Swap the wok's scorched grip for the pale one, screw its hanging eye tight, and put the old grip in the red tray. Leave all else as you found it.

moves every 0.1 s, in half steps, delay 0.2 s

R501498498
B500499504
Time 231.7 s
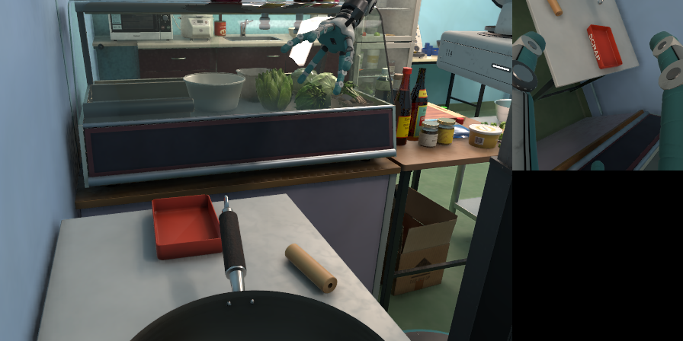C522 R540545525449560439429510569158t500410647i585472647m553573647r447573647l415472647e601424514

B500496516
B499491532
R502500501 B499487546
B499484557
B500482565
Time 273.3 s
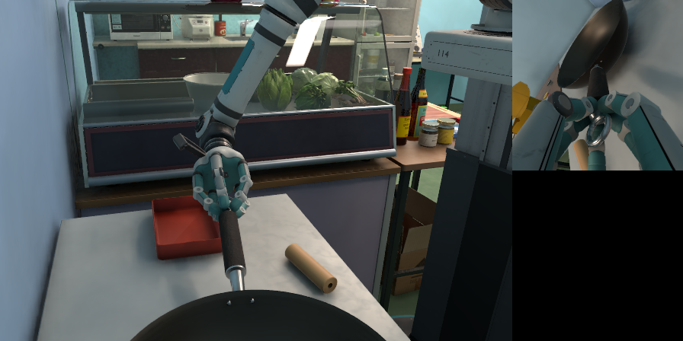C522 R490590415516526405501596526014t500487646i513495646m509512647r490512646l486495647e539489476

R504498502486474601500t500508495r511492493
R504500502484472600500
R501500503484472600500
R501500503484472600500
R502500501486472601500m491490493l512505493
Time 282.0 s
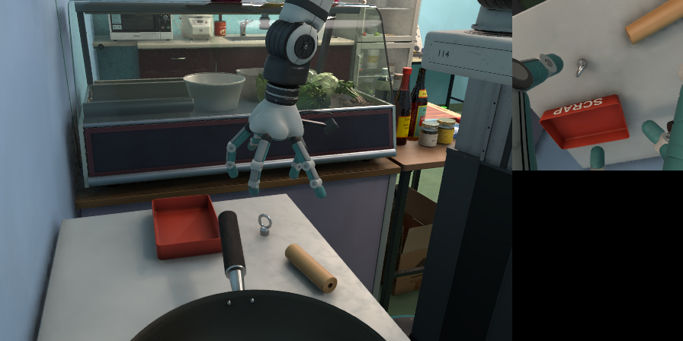C522 R508583436483599502416487447105t500435647i613463629m535548647r466547647l388463629e567433453

R491494450502514516500t500508500m493491500r507491500
R490496448500514515500t500508500m493491500r507491500
R489496445500514515500t500509499m493490499r507490499
R488496444502514516500t500510499m495493499r504495499
R489500445502514516500t500511500m496495500r503495500
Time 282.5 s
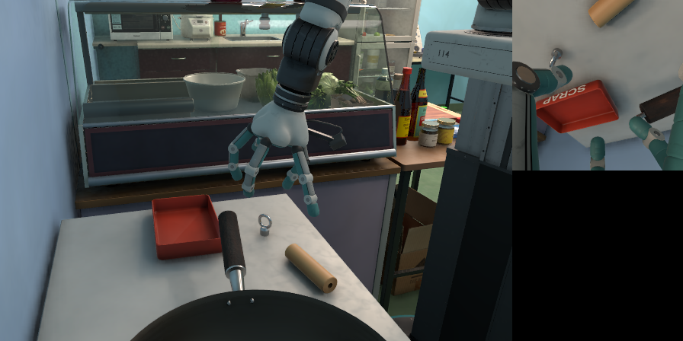C522 R505581422470595507413476458074t500448647i613463629m525534647r476533647l388463629e570435444

R488502444500514515500t500511500m497496500r502497500
R487502446500514515500t500511500
R486504448501512513500t500502499i499501501m497496499r503496499l501500501
R488504453500510511500t500500501i500500501m500499500r500499500l499500500
R491502461500508511500t500502500
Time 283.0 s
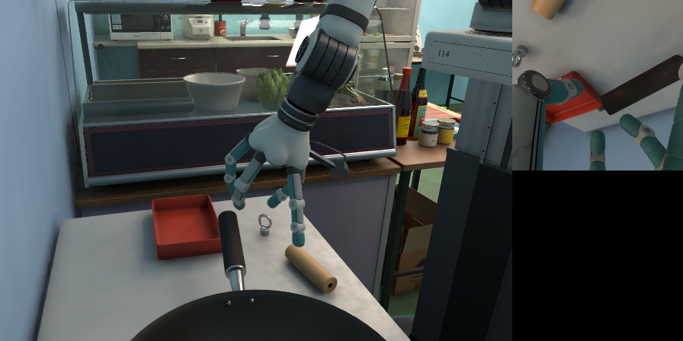C522 R501582407458590513412464469052t500465646i613463629m519527647r480527647l388463629e572441433

R492502468500506509500i499500501m499499499r501499499
R495500478499504506500t500501500i499500500m500501500r500501500
Rt500501500i501500499
Ri503499497
Ri503499498
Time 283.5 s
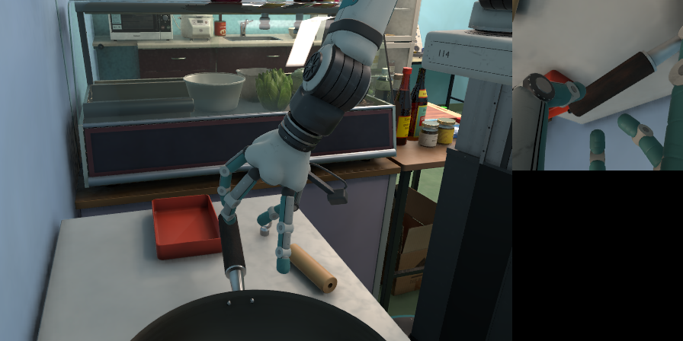C522 R499583397453587516413457474049t500466646i610464631m519526646r481526646l388464630e572445428

Ri503499497
Ri501500499
hold
R500498504
R499498506
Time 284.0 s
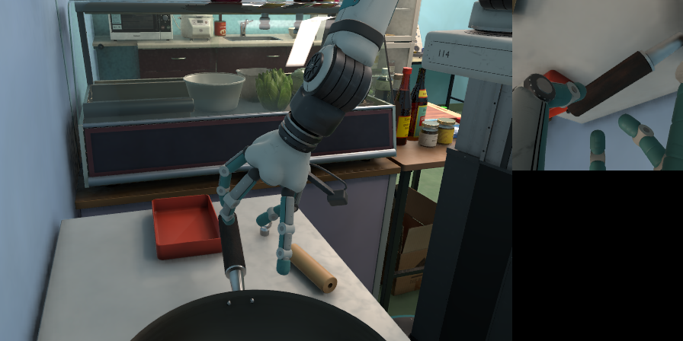C522 R499583397453587515413457474049t500467646i613464629m519527646r481526646l388464630e572445428

hold
hold
hold
R491516505500502500500t500501500m500499500r500499500
R481534509t500504499i498500502m498497499r502497499l501500500
R475544511t500501500i500499500m500499500r500499500l499500499
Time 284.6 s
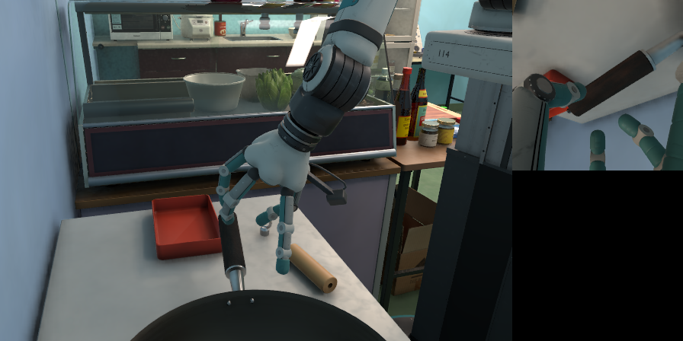C522 R498583398453587515413457474049t500467646i613464629m519526646r481526646l388464630e571446428

R478538510l497499497
R488522508i501500499r499501501l497499498
Rl497499497
hold
hold
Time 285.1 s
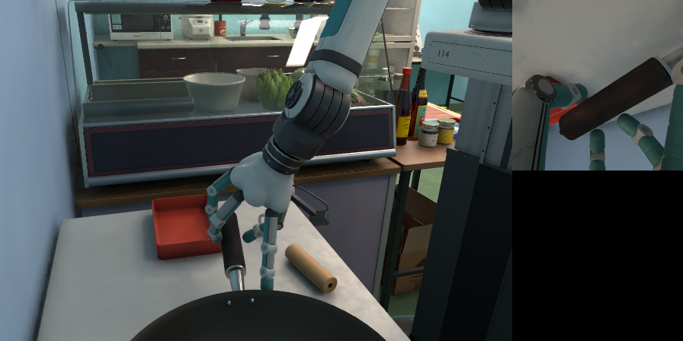C522 R493592400453587516413458475047t500468646i612463630m519525646r481525647l389464630e567453427

R499502502t500501500m499499500r502498500
R498504504t500504500m497497500r504496500
R498506504
R498504504t500504500m497497500r503495499
Rt500504500m498496500r503495499
